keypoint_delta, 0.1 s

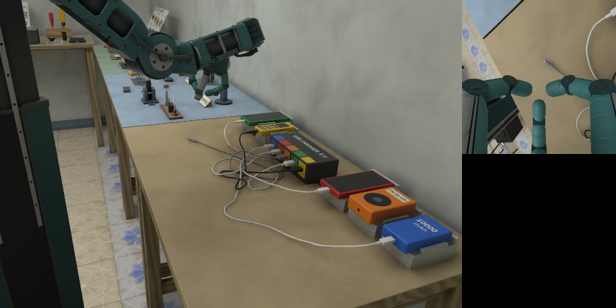R -80 293 1060, -33 90 27, 70 43 -58, 21, tips 0 -19 137, 16 9 137, -16 9 137. Base. Camera 1296, 1 41 91, 100 -2 0

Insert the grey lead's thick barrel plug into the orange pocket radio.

R500502500497498503503502498t500500500i499500500m500500500
